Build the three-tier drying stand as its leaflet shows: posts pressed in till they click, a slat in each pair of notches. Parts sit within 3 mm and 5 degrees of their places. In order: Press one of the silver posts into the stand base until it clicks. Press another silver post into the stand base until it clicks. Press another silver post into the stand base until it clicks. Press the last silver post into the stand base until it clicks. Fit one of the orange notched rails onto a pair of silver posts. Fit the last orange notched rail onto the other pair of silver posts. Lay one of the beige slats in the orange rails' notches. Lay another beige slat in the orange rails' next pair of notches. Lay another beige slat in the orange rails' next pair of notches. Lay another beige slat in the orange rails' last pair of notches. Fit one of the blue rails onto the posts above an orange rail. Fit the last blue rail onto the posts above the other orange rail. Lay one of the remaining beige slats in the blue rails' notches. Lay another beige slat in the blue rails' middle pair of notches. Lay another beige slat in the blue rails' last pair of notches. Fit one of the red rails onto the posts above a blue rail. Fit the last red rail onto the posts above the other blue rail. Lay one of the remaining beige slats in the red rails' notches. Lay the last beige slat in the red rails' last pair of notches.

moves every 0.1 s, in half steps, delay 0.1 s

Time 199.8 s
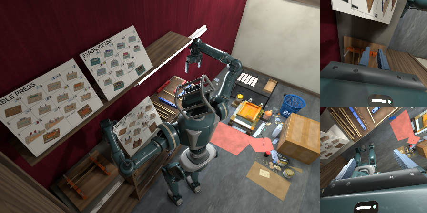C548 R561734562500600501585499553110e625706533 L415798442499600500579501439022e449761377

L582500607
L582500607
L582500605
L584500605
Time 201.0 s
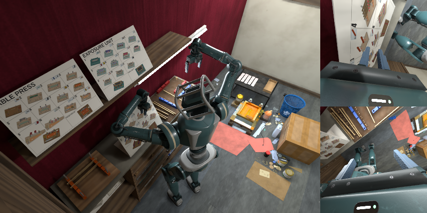C548 R561734562500600501585499553110e625706533 L467798508499600500581500441022e429761447

L542500554
L526500535
L512500516
L503500505
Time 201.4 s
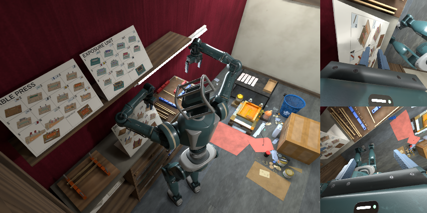C548 R561734562500600501585499553110e625706533 L476798521499600500581501441022e434758461

hold
hold
B500499500
B501496500
B503492500
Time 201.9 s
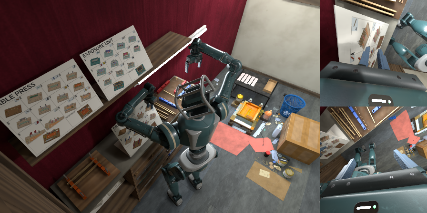C548 R562734562500600501585499553110e625706533 L477798522500600501581501441022e435758461

B505487500
B506482500
B508478500
B509475501
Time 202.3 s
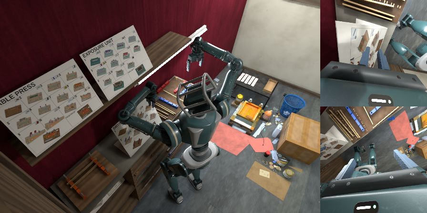C548 R565734567500600501585499553110e629706537 L481798527500600501581501441022e438758466

B510472501
B511469501
B512467500
B512465500
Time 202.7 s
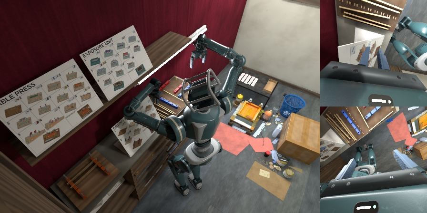C548 R573734577500600501585499553110e636706547 L489798537500600501581501441022e446758475

B513463500
B514461501
B514461501
B513461501
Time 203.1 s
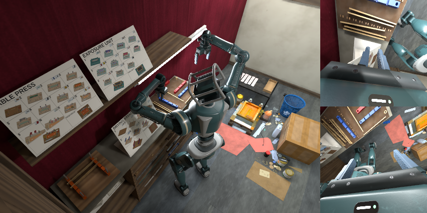C548 R584734590500600501585499553110e646706560 L499798550500600501581501441022e456758488

B513462500
B513462500
B513464500
B512466501
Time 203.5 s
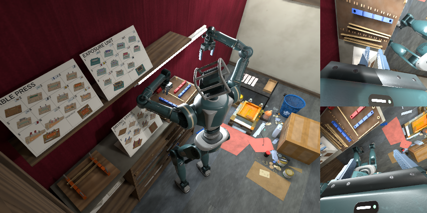C548 R594734604500600501585499553110e657706574 L510798563500600500581501441022e466758501

B511469501
B510471500
B509474500
B508478500
